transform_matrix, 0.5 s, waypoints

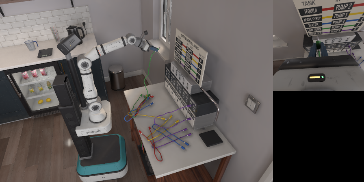R 602 89 1310, 84 12 -52, 13 -99 -1, 14. Base. Camera 334 -1244 1997, 6 78 -63, 99 -12 -6
matrix: 0.520 0.132 0.844 0.602 0.064 -0.991 0.116 0.089 0.852 -0.006 -0.524 1.310; gripper: 0.014
base: 0.000 0.000 0.000

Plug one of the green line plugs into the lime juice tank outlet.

matrix: 0.353 0.152 0.923 0.597 0.046 -0.988 0.145 0.091 0.935 -0.009 -0.356 1.442; gripper: 0.000
